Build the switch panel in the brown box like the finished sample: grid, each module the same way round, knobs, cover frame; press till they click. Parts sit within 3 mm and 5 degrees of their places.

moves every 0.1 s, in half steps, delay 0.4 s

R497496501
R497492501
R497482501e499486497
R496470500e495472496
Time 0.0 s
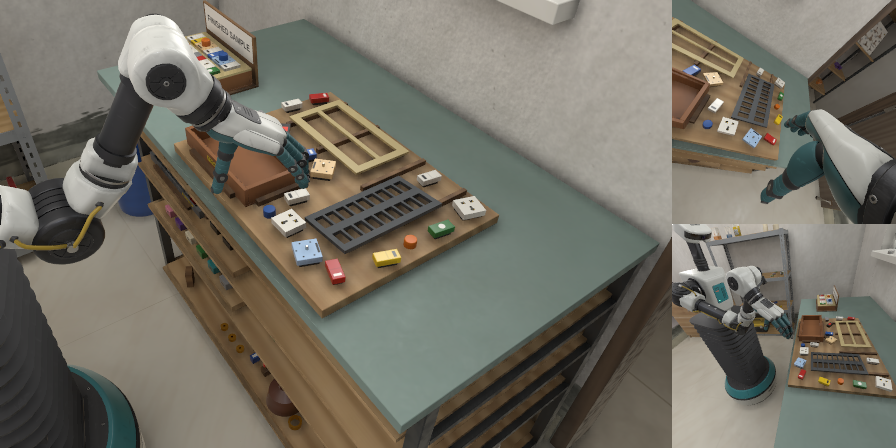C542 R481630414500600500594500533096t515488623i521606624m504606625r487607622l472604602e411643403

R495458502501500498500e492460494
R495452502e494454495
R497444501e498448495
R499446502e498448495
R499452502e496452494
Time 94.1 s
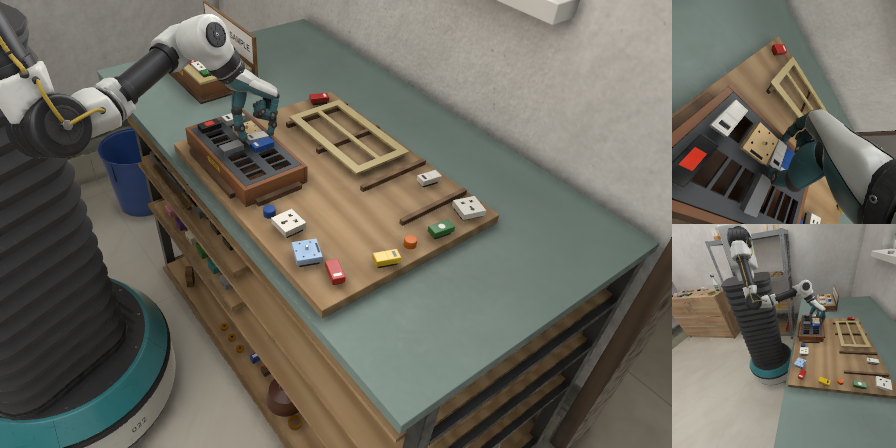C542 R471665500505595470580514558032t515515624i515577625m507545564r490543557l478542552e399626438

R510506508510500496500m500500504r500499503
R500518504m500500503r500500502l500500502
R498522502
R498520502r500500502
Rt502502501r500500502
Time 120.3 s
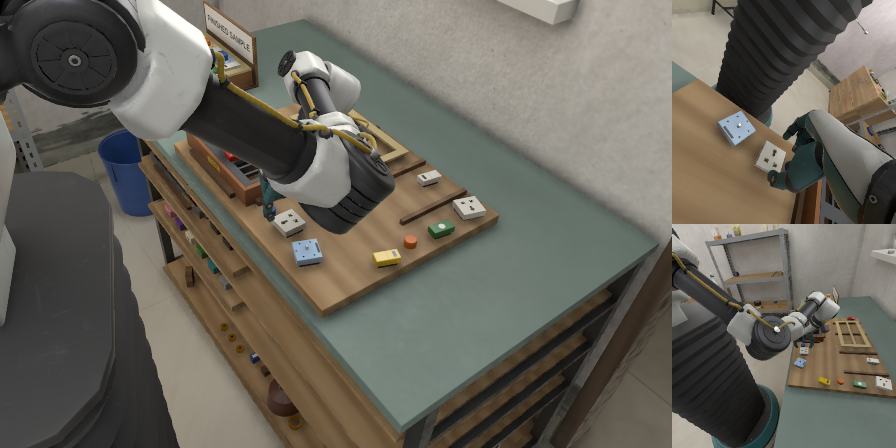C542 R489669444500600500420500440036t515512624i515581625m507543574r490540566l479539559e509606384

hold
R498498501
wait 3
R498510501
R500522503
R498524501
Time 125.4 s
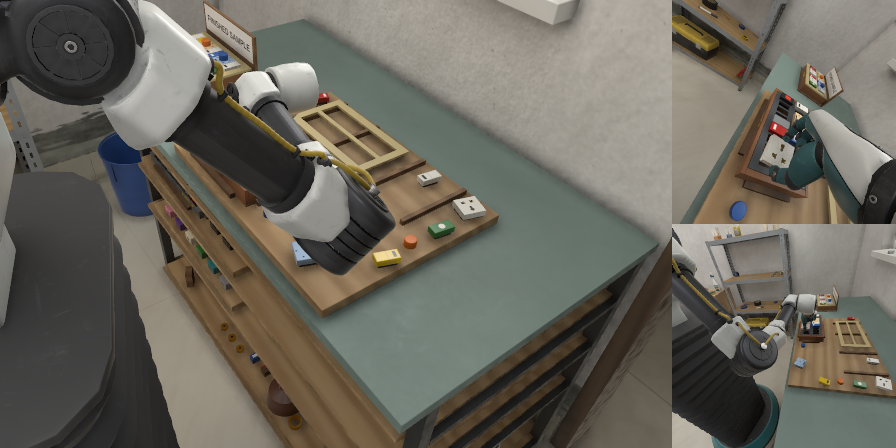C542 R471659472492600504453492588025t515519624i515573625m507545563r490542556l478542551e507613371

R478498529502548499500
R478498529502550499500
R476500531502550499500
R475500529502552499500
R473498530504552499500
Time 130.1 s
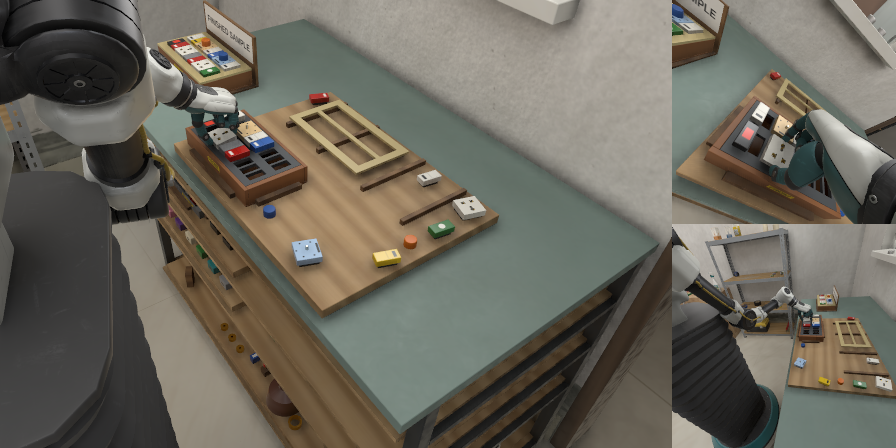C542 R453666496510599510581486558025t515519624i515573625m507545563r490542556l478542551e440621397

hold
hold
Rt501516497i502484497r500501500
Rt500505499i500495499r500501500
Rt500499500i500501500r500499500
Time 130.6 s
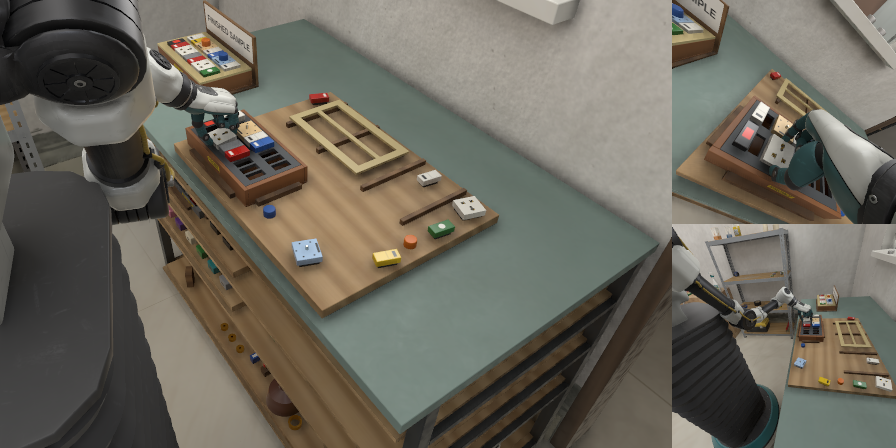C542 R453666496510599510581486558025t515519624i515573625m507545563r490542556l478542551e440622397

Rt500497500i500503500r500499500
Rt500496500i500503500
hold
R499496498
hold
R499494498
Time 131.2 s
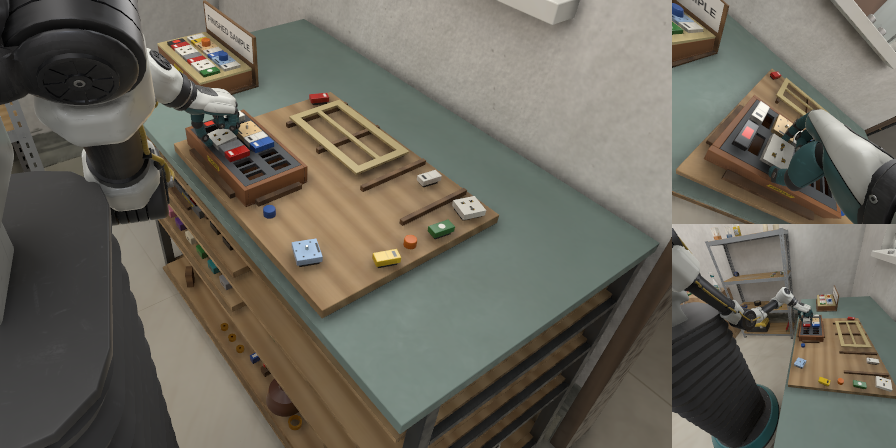C542 R453666496510599510581486558029t515517624i515576626m507545563r490542556l478542551e440622397

R495482497498500501500
R491470492497500505500
R475474482490500513500i500501500m500499505r500500503l500499504
R465490474487500519500m500498507r500499503l500499503
R473504481490500513500m500499508r500499507l501498505
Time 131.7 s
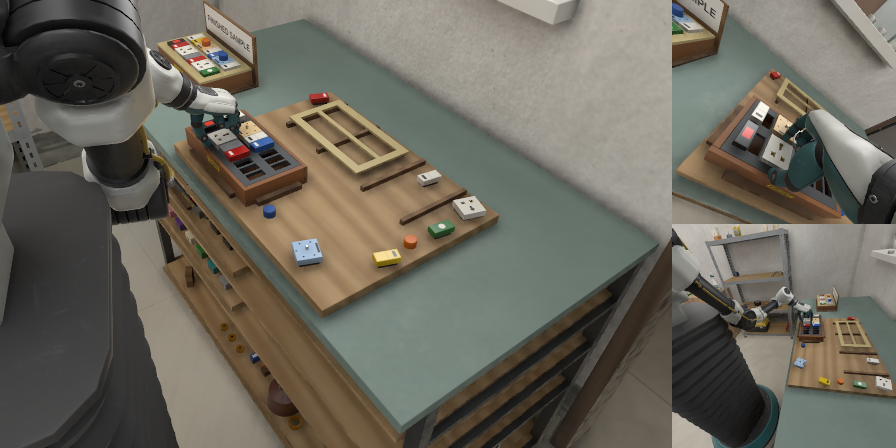C542 R453666496510599509581487558032t515514624i515578625m507545563r490542556l478542551e440622397

R489516491t500501500m499500506l500500503
R499522498l500501503
R500524497m500501502r500500502l500500502
R499526496r500500502
Rm500500501
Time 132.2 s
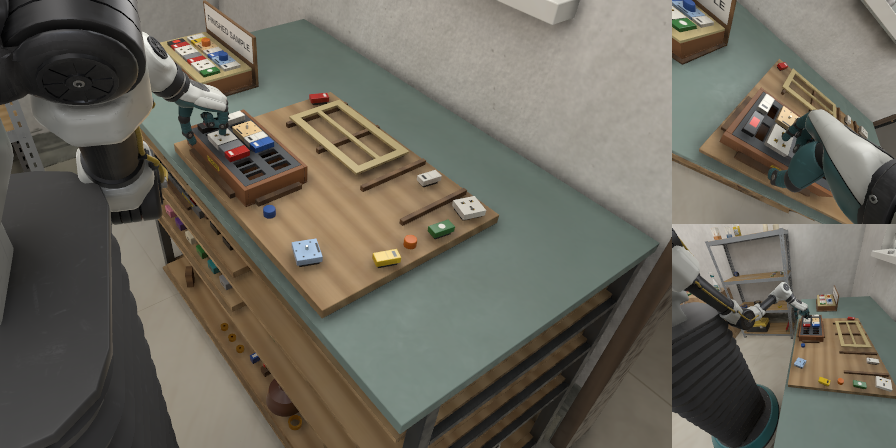C542 R446664492499600502581500558031t515514624i515579625m507543571r490541561l478540555e438621397

Ri501502501l501500501
Rl501500501
R500518494t500497500i502506501
R510492494497500503500i502508501r500499501l500499501
R532468494500502500500i501508501
R576460494i500504500
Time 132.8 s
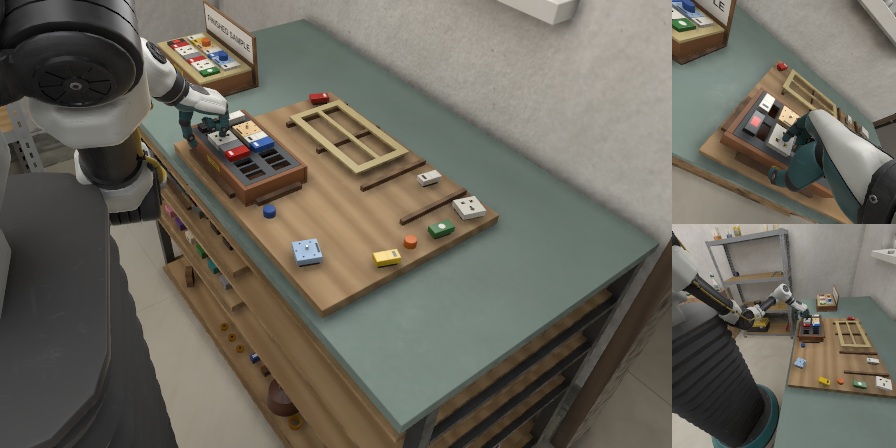C542 R447665492500600504582497558030t515515624i514577625m506543574r490541565l478540558e438621397

R613472485498504501500i499499499
R635486480497506500500i499497499
R639492482497506500500i499498500
R638496483
R638494483500504500500
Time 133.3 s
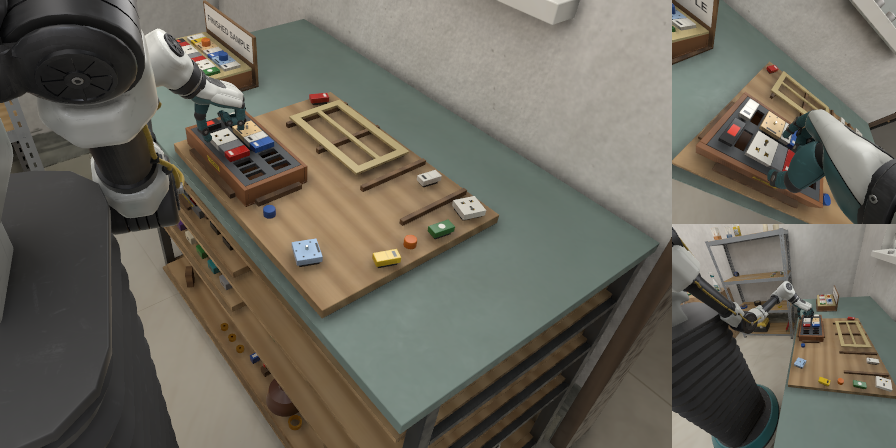C542 R458660491500600504582497557037t515512624i516584626m506543574r490540566l478539559e444623395

R635494483500506500500
R638496483499506498500
R638496483499506498500
R639496482497506500500
R638494483498506501500
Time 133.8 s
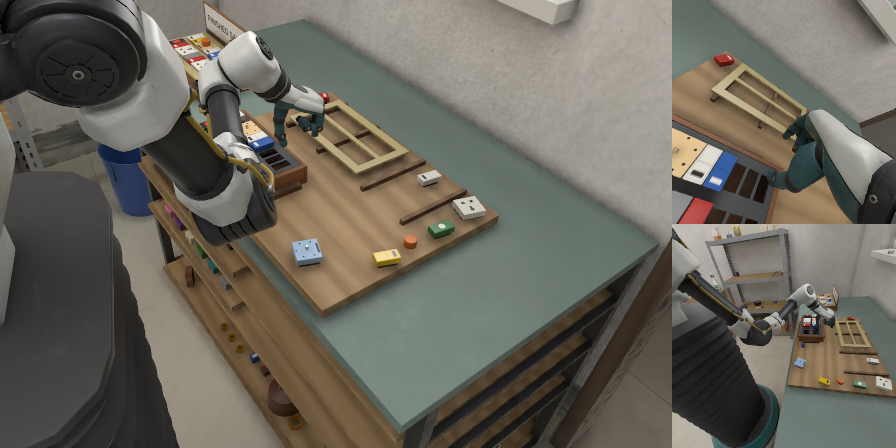C542 R496659487500600503585499553036t515512624i515582625m506543574r490540566l478539559e475623392

R638496483500506500500
R632500483499506498500
R620506484
R587518489500504500500
R549528493
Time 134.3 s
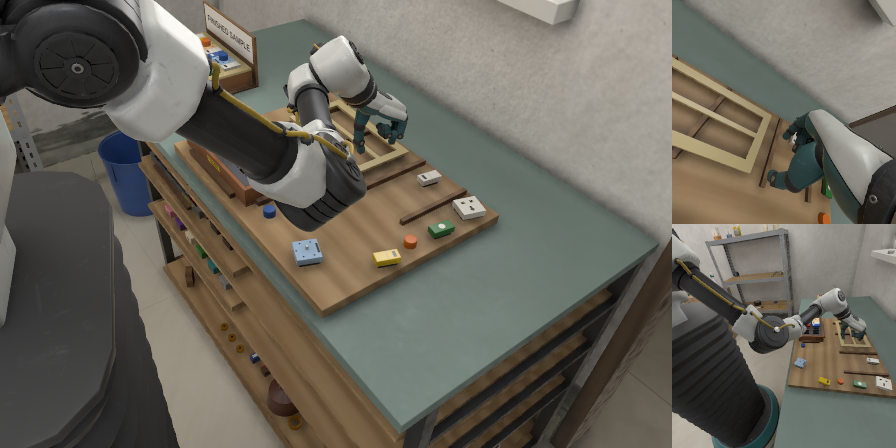C542 R535659483499600501588500548036t515512624i515582625m506543574r490540566l478539559e501611389

R516528497
R500520497500500497500
R496516498
R496516498
R497510497
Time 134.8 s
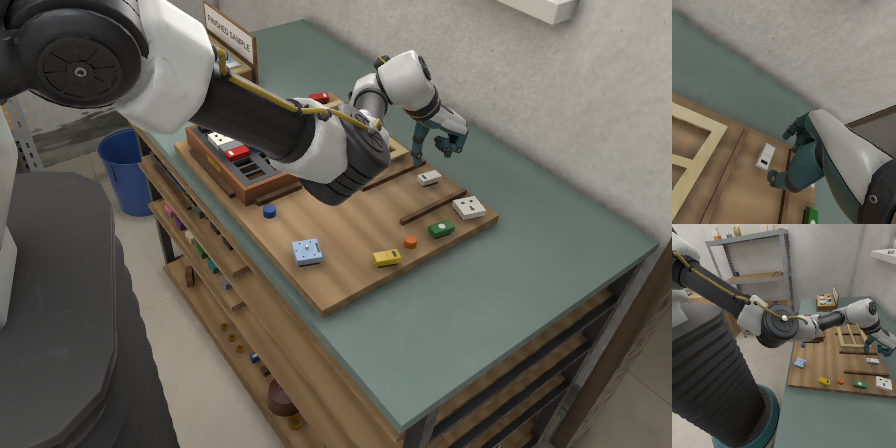C542 R559665480499600500589501545036t515512624i515582625m506543574r490540566l478539559e508603393

R497504497
hold
hold
hold
hold
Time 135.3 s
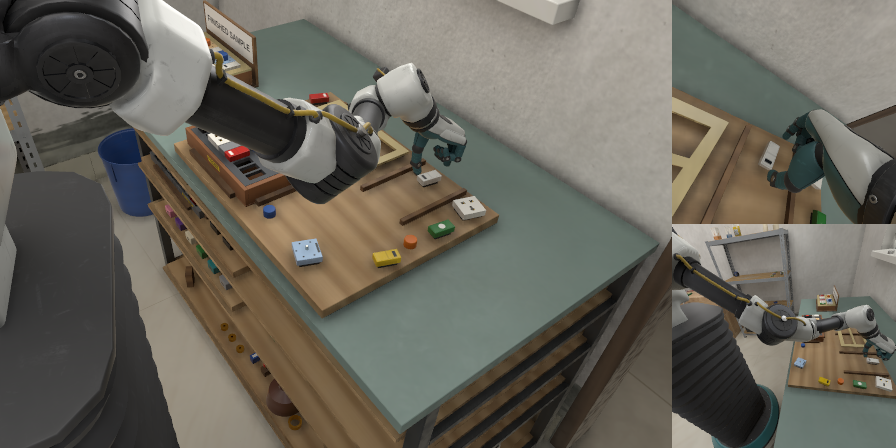C542 R559669480500600500589500545036t515512624i515582625m506543574r490540566l478539559e504605395

hold
hold
R497494500
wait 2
R497496497
hold
R497502500
R497510505
R495520504
R497526500
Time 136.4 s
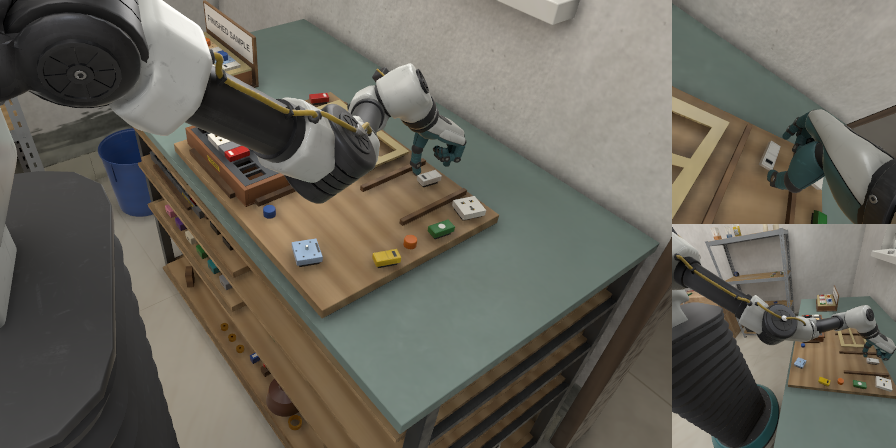C542 R559669480500600500589500545036t515512624i515582625m506543574r490540566l478539559e504605395

R497520497
R497508497
R497500497
hold
hold
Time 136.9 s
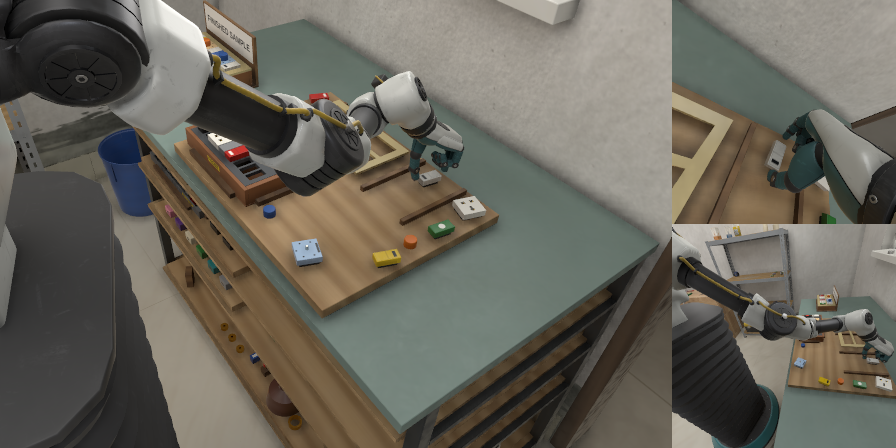C542 R559674481500600500589500545036t515512624i515582625m506543574r490540566l478539559e500605399

Rt500505500i500495500
hold
Ri500495500
Rt500504500i500495500
Ri500495500
Rt500503500i500495500
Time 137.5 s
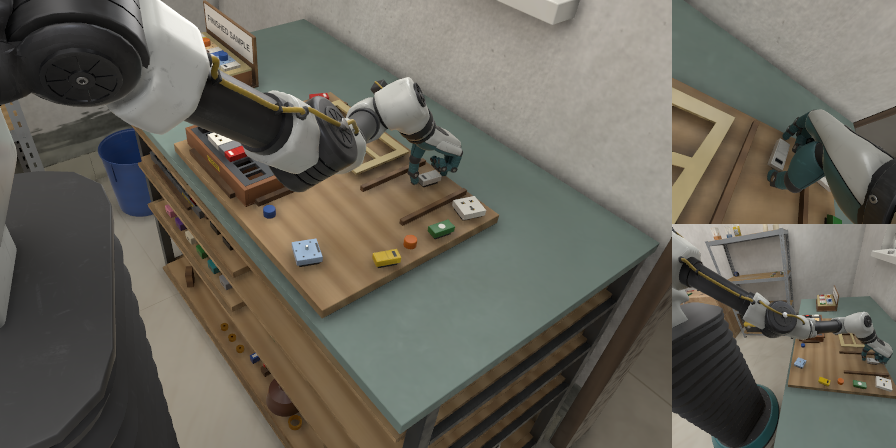C542 R559676481500600500589500545034t515513624i515581625m506543574r490540566l478539559e499605401

Rt500503500
Rt500511498i501488497m500500498r500500498l501501498
Rt501519496i502481495m500500497r500500497
R497496497t501520496i502481495m500500497r500500497l501500497
R497494497t501521496i502481496m500500497r500500497l500500498
R497486497m500500497r500500497l500500498
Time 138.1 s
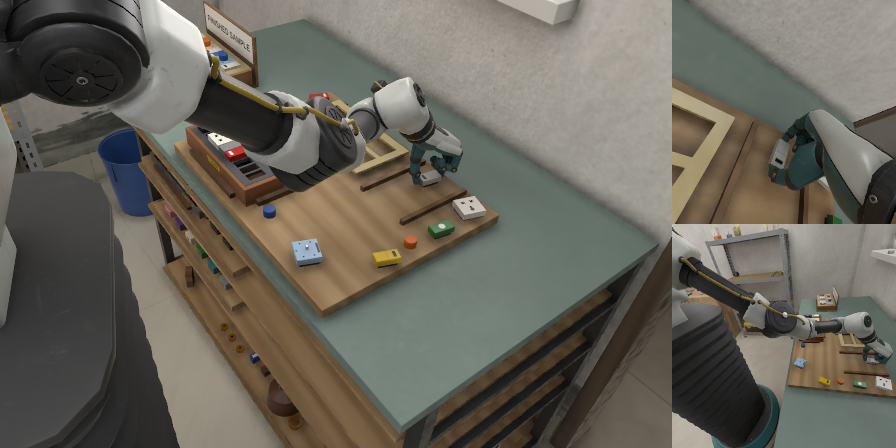C542 R559676481500600500589500545027t515517624i515574626m506543574r490540566l478539559e499605401

R497474497m500500497r500500497l500500498
R495452497i503480495m500500497r500500497l501501498
R486432499498498501500
R456428503494496502500m500500497r500501497l500501498
R423436508491494502500
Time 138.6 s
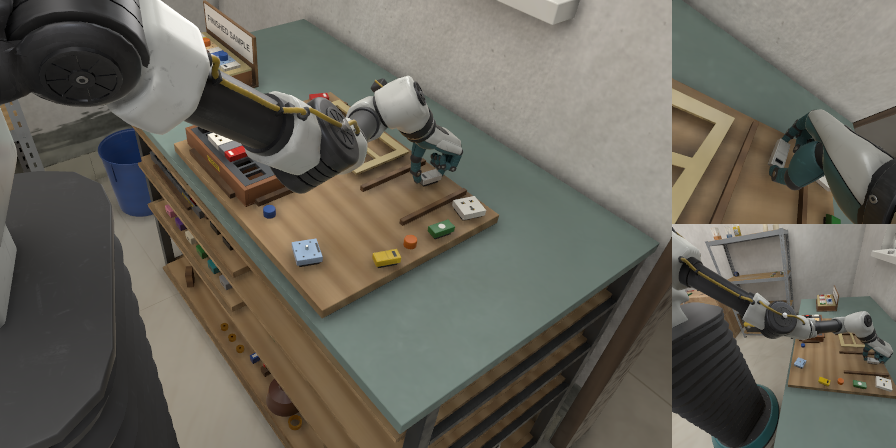C542 R559675481500600500589500545024t515519624i514573625m506543569r490540561l479540556e499605400

R394460508488492502500
R377484507488492502500m500501498r499501499l500501498
R369496506488492502500
R366496503488492502500
R368498499490494503500m500501499r500501499
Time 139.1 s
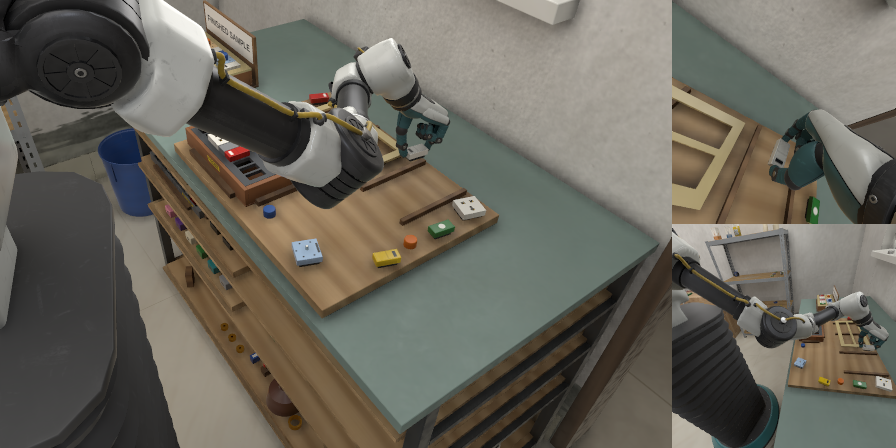C542 R547660482499600496588503548024t515519624i515573625m506543565r490540558l479541553e506605393

R371498496491494502500
R377498494490494501500
R383496492491496502500
R403496490493498504500
R424498491494498502500
